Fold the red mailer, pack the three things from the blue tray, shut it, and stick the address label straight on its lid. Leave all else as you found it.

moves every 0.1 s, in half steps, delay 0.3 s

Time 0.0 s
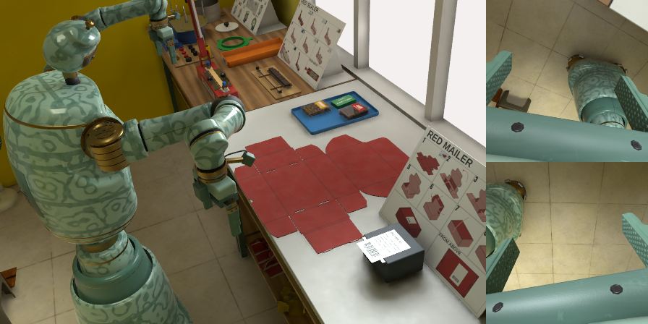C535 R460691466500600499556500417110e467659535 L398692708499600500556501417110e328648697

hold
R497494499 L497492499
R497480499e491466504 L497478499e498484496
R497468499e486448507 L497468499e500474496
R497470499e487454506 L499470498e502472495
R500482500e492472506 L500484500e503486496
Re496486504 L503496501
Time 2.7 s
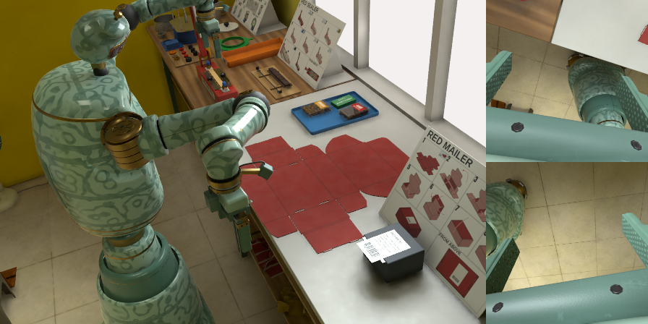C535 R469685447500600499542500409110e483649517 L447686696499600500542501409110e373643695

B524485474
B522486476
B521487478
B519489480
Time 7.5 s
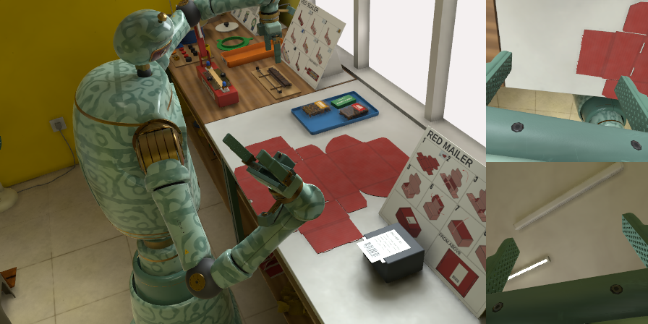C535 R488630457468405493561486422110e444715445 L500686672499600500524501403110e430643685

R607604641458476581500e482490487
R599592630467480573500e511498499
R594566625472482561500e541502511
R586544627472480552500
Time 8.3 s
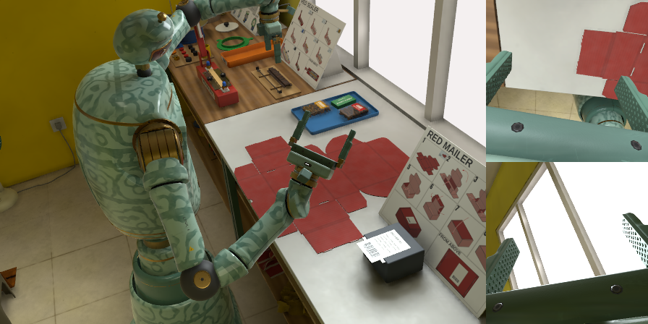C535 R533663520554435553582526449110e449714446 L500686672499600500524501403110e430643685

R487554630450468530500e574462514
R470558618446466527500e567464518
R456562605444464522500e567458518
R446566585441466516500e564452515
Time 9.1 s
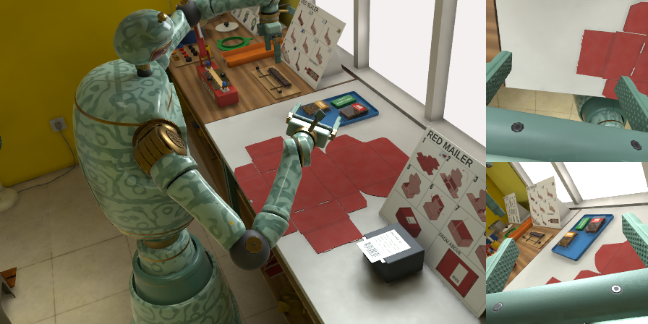C535 R525689569533511594589529466110e475705456 L500686672499600500524501403110e430643685

R451556487440470501500
R459550471443472497500e538442512
R466544459446474496500e532442511
R473536451448476495500e528446511
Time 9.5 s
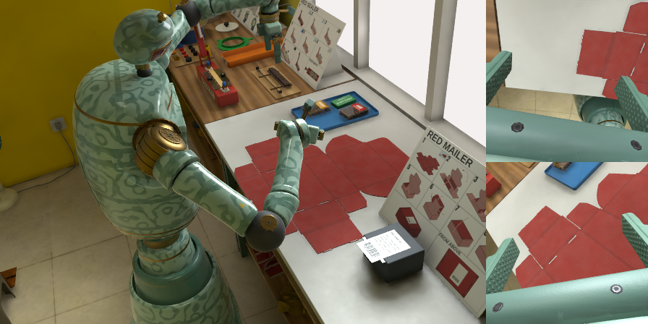C535 R512704572510553584596519477110e485695459 L500686672499600500524501403110e430643685

R480528447450478494500e524450512
R486520445454478494500e520452512
R492512444457480495500e517456512
R496506444459482494500e515456508
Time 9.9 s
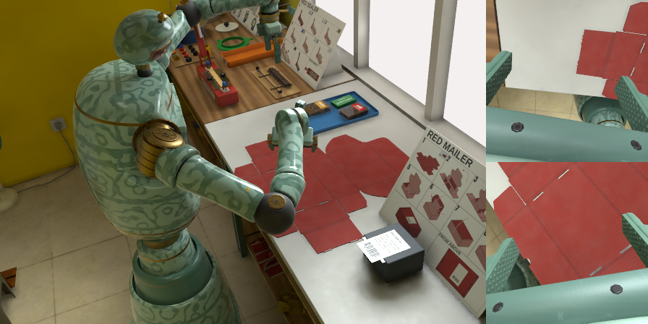C535 R505714562498581558599509491110e491683461 L500686672499600500524501403110e430643685

R502502445463484494500e513458507
R503498449468486494500
R503494453472488494500
R504490460475490495500
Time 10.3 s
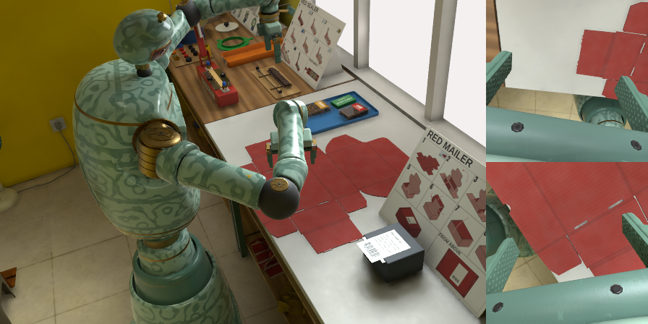C535 R504718548496596527600503505110e495672462 L500686672499600500524501403110e430643685

R505490466478490496500
R506492472482492496500
R504492478487494497500
R503492483490496498500
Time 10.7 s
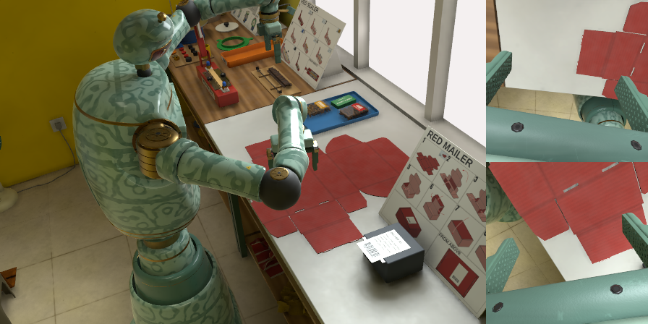C535 R505718540498599510599501513110e495668463 L500686672499600500524501403110e430643685

R501496488493498499500
hold
R500498500499500498500
hold
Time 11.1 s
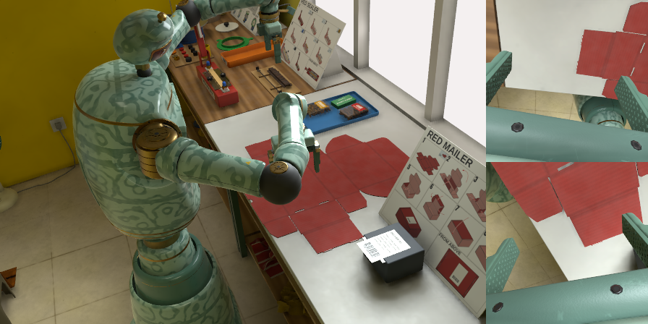C535 R506717535499600500598501517110e496664463 L500686672499600500524501403110e430643685

hold
R485506510500498500460 L505508479499510498460
R468516525501494497460 L512522456497522495460
R450526539502490495473 L520534432496534491460
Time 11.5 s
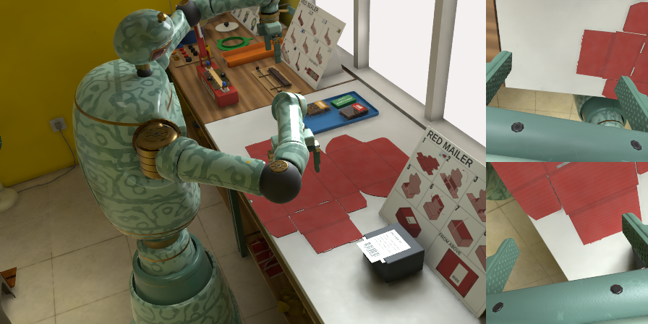C535 R506717535500600500598500517110e496664463 L500686672499600500524501403110e430643685

R436532550502488495500 L525544411495544489460
R428538556502486495500 L529550398494552487460
R424542558502486495500 L532552394491556487484
R427550555502488495500 L531552393490558485500
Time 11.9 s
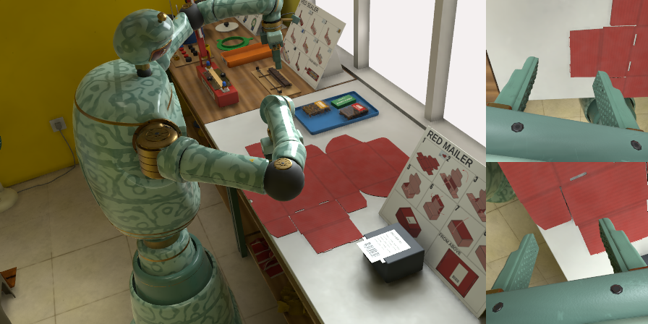C535 R497721541503600501597497523066e498666467 L504692661503600498504498400045e433646685

R437560548502490495500 L528552392490558485500
R452570538503494496500 L528552392492558484500
R464574527502496499500 L530552391492558484500
R475564517e486560521 L530552391491556487500
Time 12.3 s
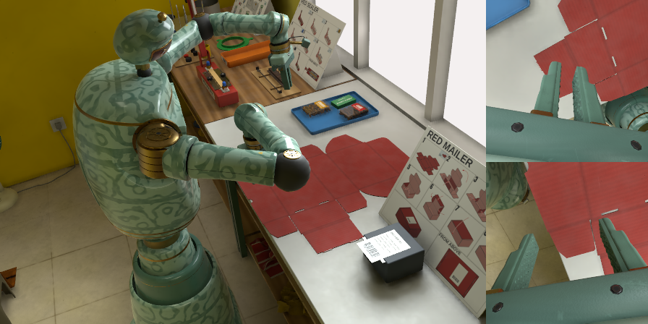C535 R481732553507600502594493532066e502672483 L511704638510599489462494408014e442654681

R485548510 L528552392491556487500
R493524504 L528552394492554484500
R497506499 L527556397493548486500
L526564404495538489500
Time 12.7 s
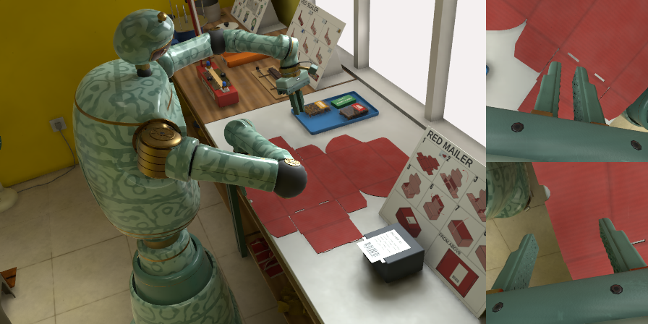C535 R474747559508600503594492534066e500687492 L519717611512596476422495438014e455668669

L524576414496526491500
L520584428497514495500
L516586438
L512570453
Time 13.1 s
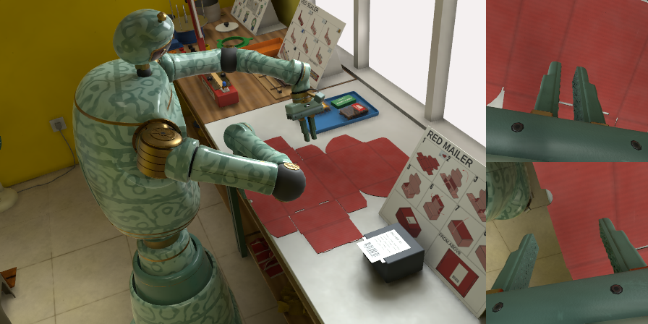C535 R473748559508600503594492534066e500687492 L525732590511594469407499464014e463680654

L509550469
L504526485
L501508497
hold
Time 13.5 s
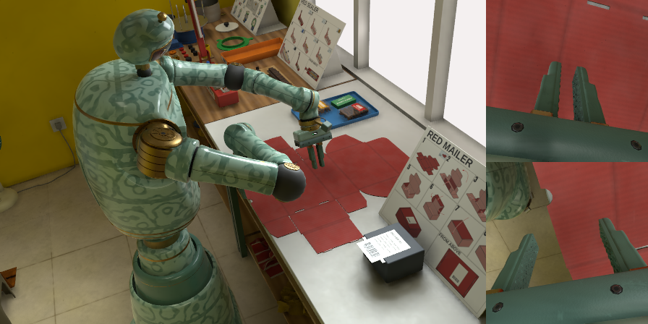C535 R474748559508600503594492534066e500687492 L528747579511594468406499466014e466689642

hold
R503524501501500497500 L502520499
R507548501501498497500 L505542497499502498500
R509554500 L507548496
R509550500501498497500 L506544499500502500500
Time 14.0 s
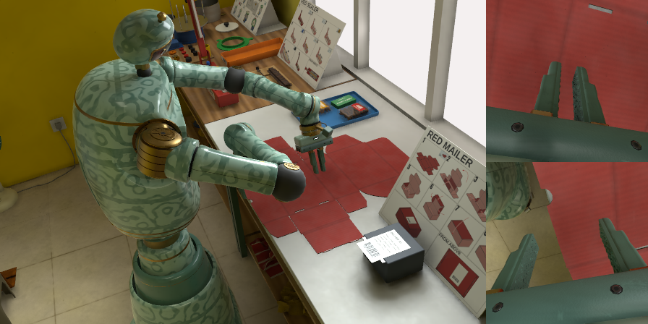C535 R473748559508600503594492534066e500687492 L528749579511594468406500466014e466689642

R504540500 L502536499
R500526500 L500524500
R500518500 L500516500
R500516500 L500520500
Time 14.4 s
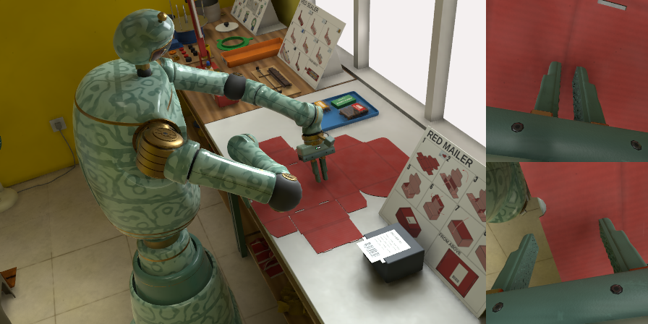C535 R475761559509599503593490535066e496696491 L530759578511594468405500468014e465695636

hold
hold
R505506502500500500500
R509498504502500495500
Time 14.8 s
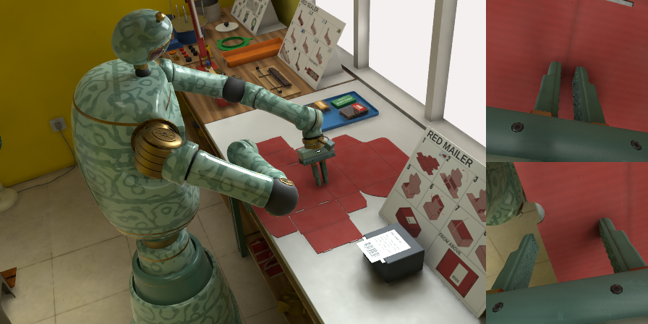C535 R475763559512599504593488535066e495697490 L529761578512594467405500468014e465696636

R514496506502500495500 L500520500
R513496504
R513496503502500499500
R511496504
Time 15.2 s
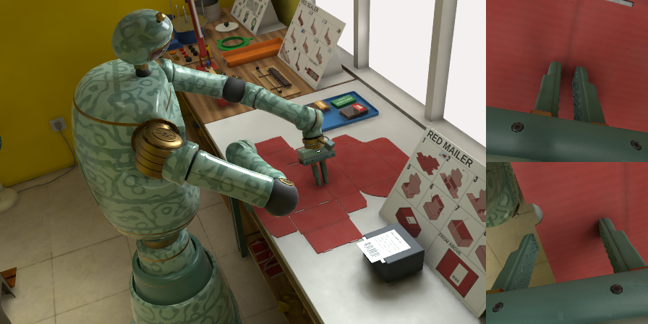C535 R476762560515599505592484535066e495697491 L529761578511594467405500468014e465696636

R513490503501500497500
R513484503502500495500
R513478504503500492500
R513474504504500489500
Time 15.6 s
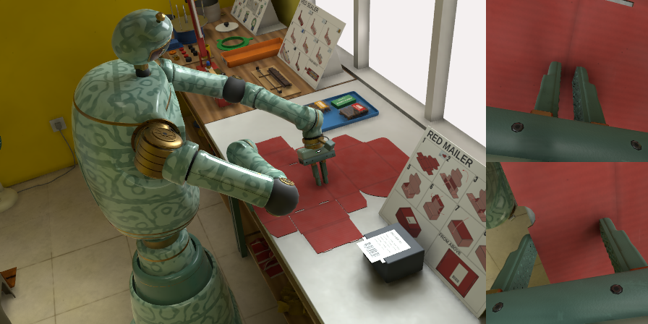C535 R478762560515599506592483535067e495697490 L530761578511594467405500468014e465696636

R516470505505500488500
R521468505505500488500
R524464508504502487500
R530460510505502484494
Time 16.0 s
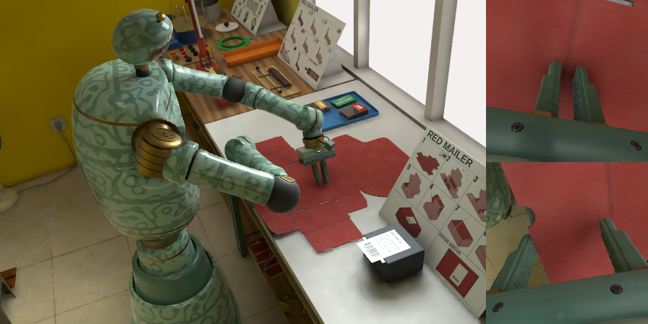C535 R478757561520598508591479535067e497694491 L530761578512594467405500468014e465696636

R535456512506500481500
R538456514507500479484
R541462515508500480500
R543468514506500481488
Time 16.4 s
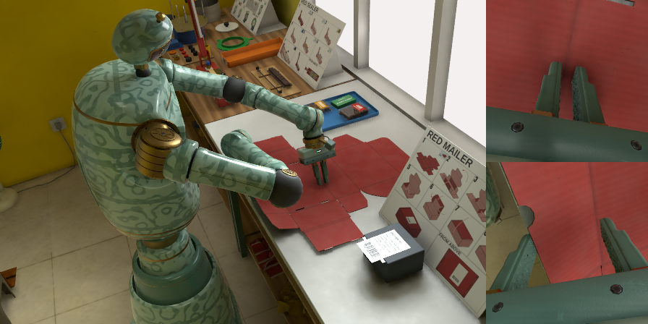C535 R481750561526596510590472534068e498691491 L530761578512594467405501467013e465696636

R546476515505500484500
R548488516505500488491
R551502517
R551512517501500497496
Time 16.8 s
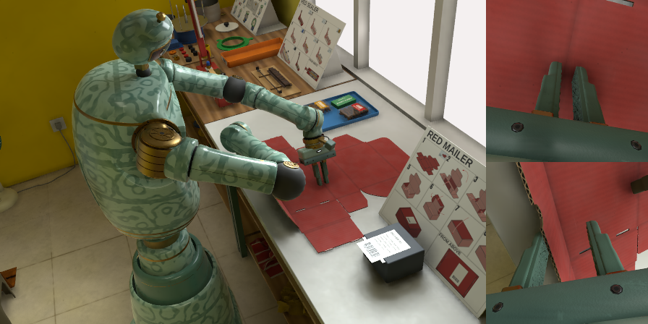C535 R489742565540590515585457532041e500686492 L530761578512594467405501467014e465696636

R546524515497500504500
R538532512495500512500
R527534509495500516500
R518532504495500516500
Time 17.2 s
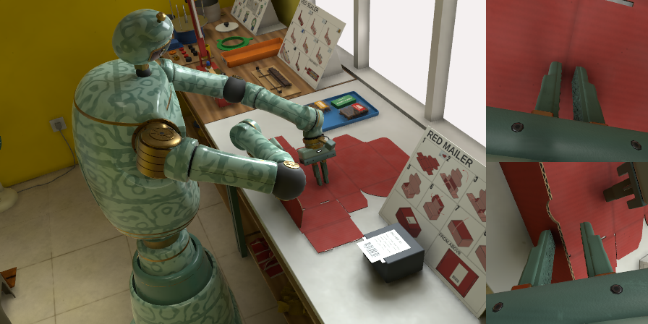C535 R500743569542589516583455531029e500687492 L530761578512594467405501467014e465696636

R510520502
R504508500499500503500
hold
hold
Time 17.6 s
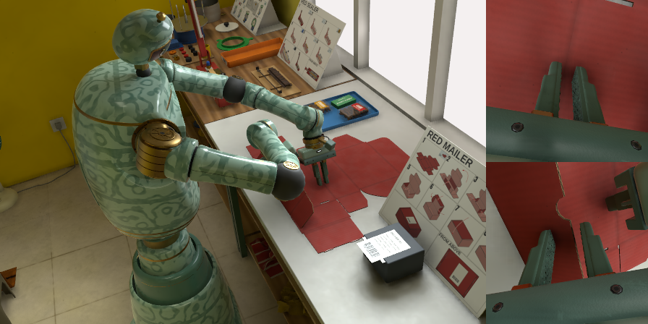C535 R504749570533594512588465533029e500688493 L530761578512594467405501467014e465696636

hold
hold
hold
hold
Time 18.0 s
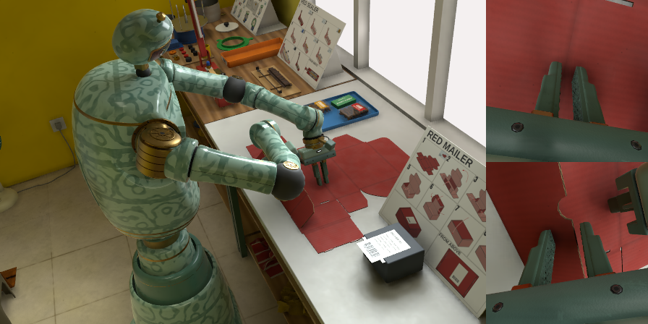C535 R505750570532594512588466533029e500688493 L530761578512594467405501467014e465696636

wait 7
R499502498500500500509
R488492495496500506500
R477484489495500516508
R462484486492500524500
R451490478490502530497
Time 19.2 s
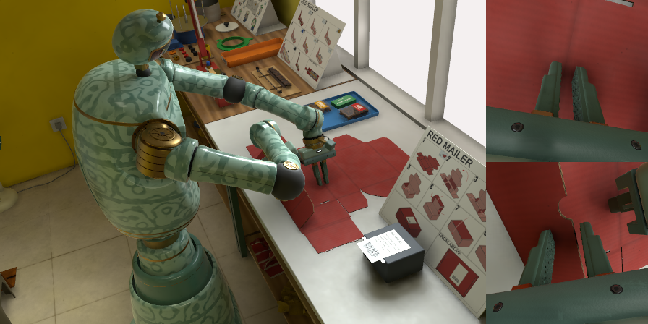C535 R504749570531594511588467533038e500687494 L530761578512594467405501467014e465696636

R460496455492502524500
R478500435495500516500
R498502434496500511500e489502438
R511500445 L493518499501500502540
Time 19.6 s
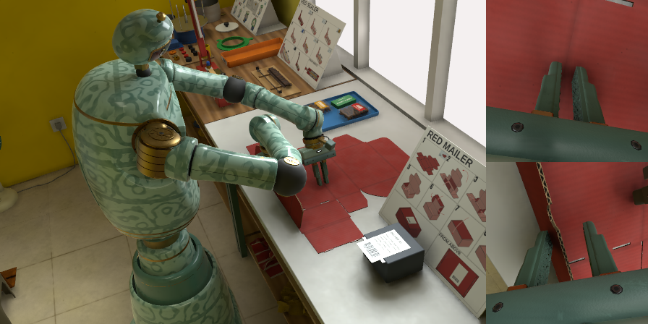C535 R496747567516599506592483534035e501684493 L530761578512594467405501467014e465696636

R515498450 L487502506504500503540
R517498453498500501500 L477478516509500504540e502478526
R511498472 L469442527513500504517
R503498492498500501500 L459416534516500505500
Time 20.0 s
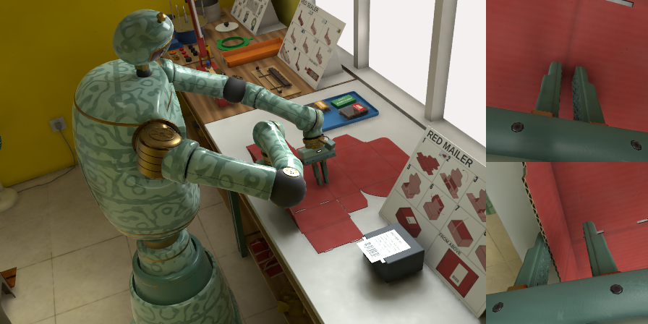C535 R495746552507600503594492535035e499683478 L530761579512594468405501467028e465696637

L444414535519500506500
R498500501 L430422531521500507500
L414436521523500506500
L400452510525500505500
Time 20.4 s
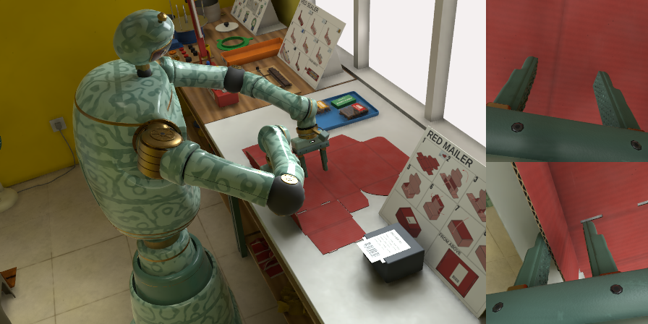C535 R497746547507600503594493535034e498682474 L524750584510597476406501467061e465688645

L394470495521500503500
L398488484517500503500
L418512483513500503500
R499498498 L441536485507500501500
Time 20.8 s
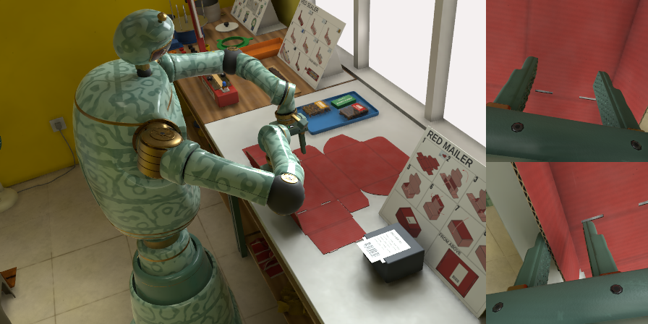C535 R497746547507600502594493535034e498682475 L506736588507599492406504467061e465675654

R498482496 L469556491
R496462493 L489564496
R493452481500500504500 L500556500
R489452470497500508506 L500540500500500500460
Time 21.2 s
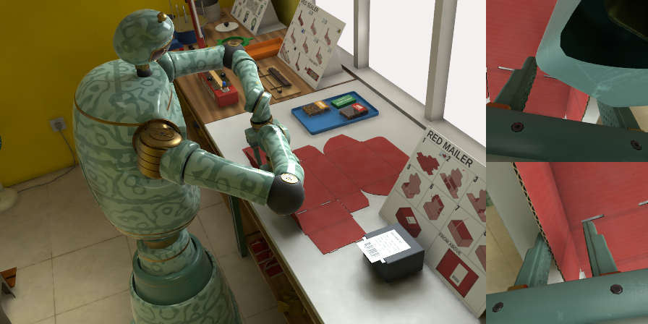C535 R497746547507600502594493535034e498682475 L488738584507600502406507467061e466673652

R488466463496500509500 L500520500500500500460
R492482466497500508500 L500506500500502500460
R495492480498500505500 L500500500500500500480
hold
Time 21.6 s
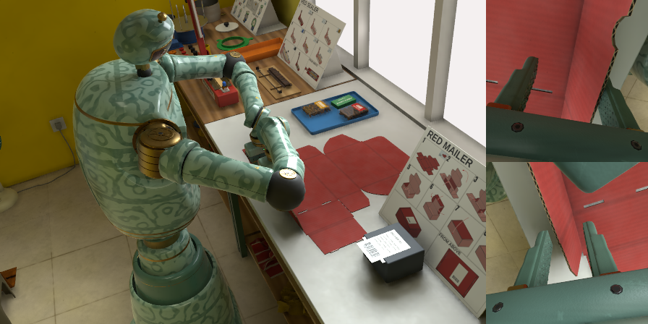C535 R496735542503600501594496535040e497674469 L487751584507600502406507467031e465681651

hold
R500500500
hold
hold
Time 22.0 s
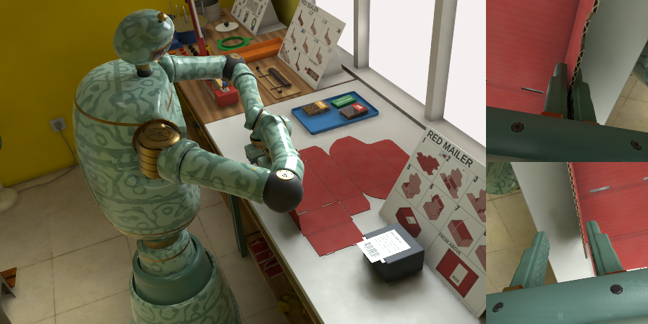C535 R495734539500600500594500535040e497673467 L487751584507600502406507467003e465682651

hold
R484500495500502500520 L496498504500504500500
R468500489500506500500 L493498508500506500500
R456500484500510500500 L487500511500510500500
R448500481500510500500 L485500514500512500500
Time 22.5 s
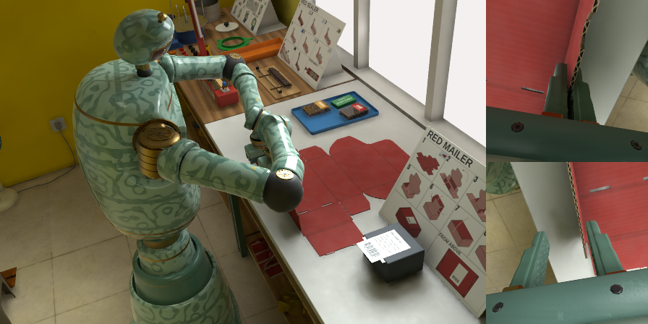C535 R494734538500600500594500534055e496673466 L487751584507600502405507469003e464681651

R453500483500510500500 L487500513500510500500
R463502485501508502480 L491500509500506500500
R479516488 L496500504
R492536488
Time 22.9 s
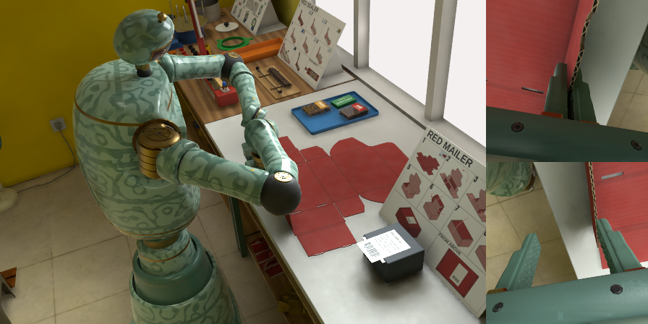C535 R484734534501600500596499527060e495673463 L484751587507600502403507476003e463682655

R502558490498500501500
R505570493497500499520
R506562499
R511544504502500499500
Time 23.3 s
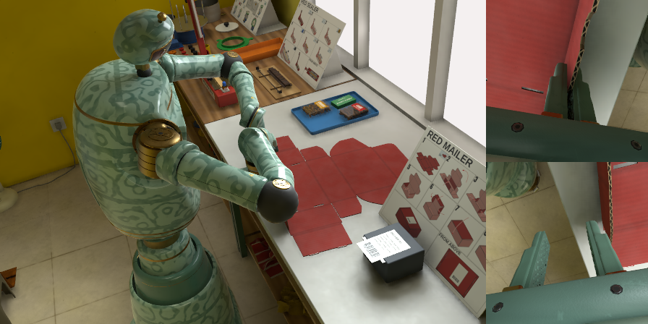C535 R481740532500600500597500525040e493675461 L484751588507600502403507477003e462682655

R523522511
R536504518 L497498499500502500500
R542496526
R544494534
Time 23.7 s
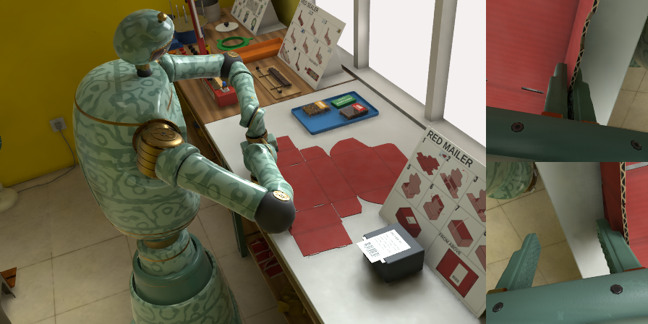C535 R483752532500600500597500525060e491683461 L484751588507600502403507477003e462682655

R531490549
R514490563
R499494565
R488498560500500500485
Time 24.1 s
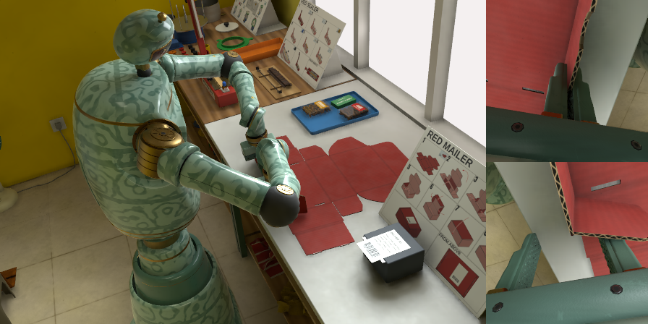C535 R493751541500600500597500525060e495683469 L484751588507600502403508476003e462682655

R477500552
R472500543502500499463
R482500527503500496500
R492500511502500495500
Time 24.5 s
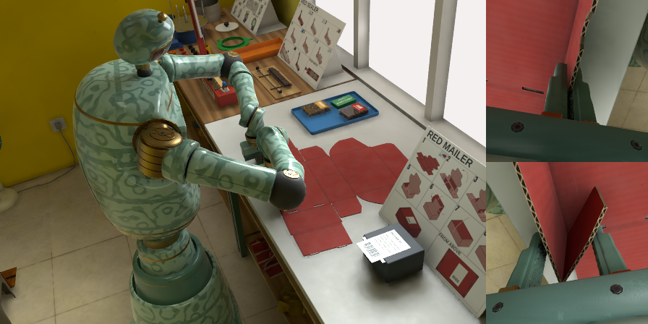C535 R490751554500600500597501525045e500684483 L484751588507600502403507477003e462682655

R492498506502498495500
R491498504503498496500
R492498506504498498496
R492498506503498501504
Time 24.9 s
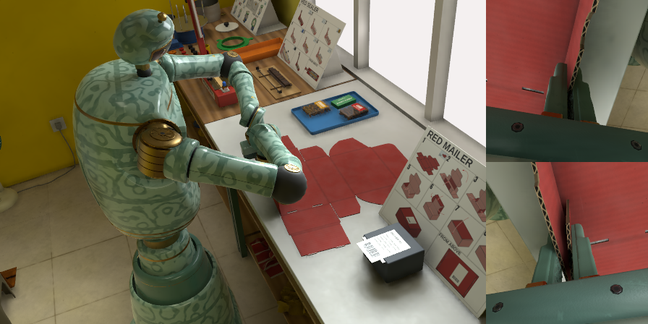C535 R489751557504600500597496524011e500685486 L483751588506600502403507478003e462682656

hold
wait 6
R496498504503496501525e497508499
R504498504502496499500e497508499
R519498502501498497540
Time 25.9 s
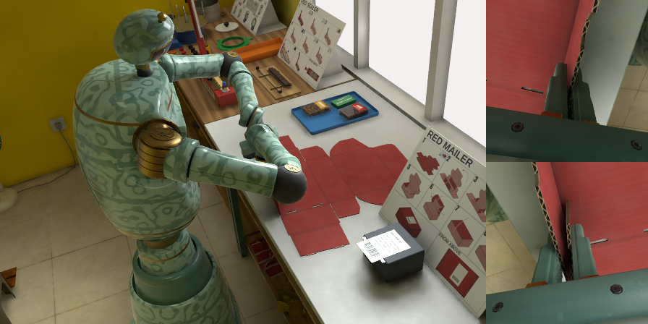C535 R489751557505600501597495524011e500685487 L483751588507600502403507478003e462682656

R530498505501498497536 L500500500
R535500507502500499519
R528500506500500500500
R515498504
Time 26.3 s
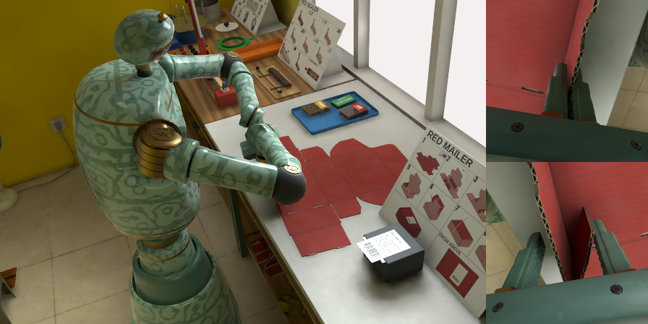C535 R490751558506600501597494525065e500685486 L484751587507600502403507478003e462682655

R505498502
R497500499502500499464
R484500495
R471498492500500500460
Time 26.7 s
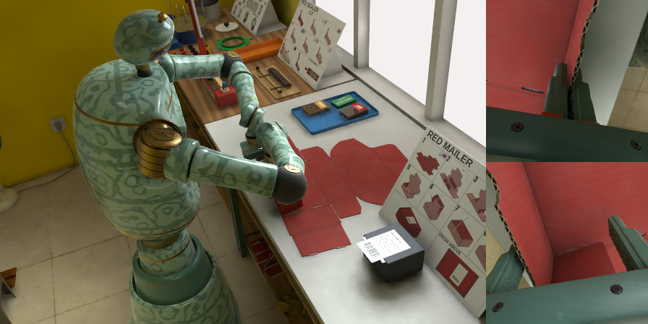C535 R496751559506600501597493525084e500685487 L484751588507600502403507478003e462682655

R467498492500500500466
R467498492500500500470
R477498494
R487498497 L497500499499502503527
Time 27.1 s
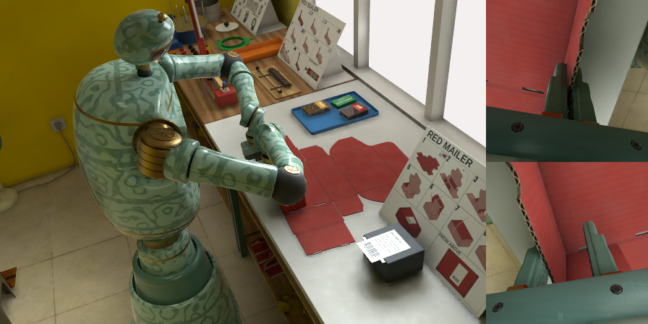C535 R493751558506600502597493525030e500685486 L484751588508600502403508476003e462682655

hold
hold
hold
L498496501500500500510
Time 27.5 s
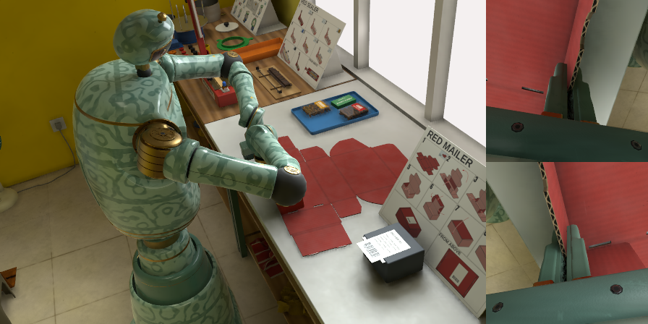C535 R488751557506600502597494525003e500686486 L484751588507600501403507477028e462682655

L496476506
L496452513500500500520
L490434525501500502500
L482428540500500504500
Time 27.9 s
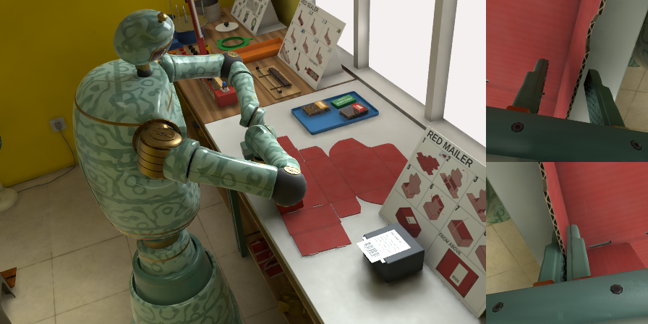C535 R488751557507600502597493525003e500686486 L484751588507600501403507477040e462682655

L463446565499500507500
L447472582499500512480
L451490572
L461502551500500504500
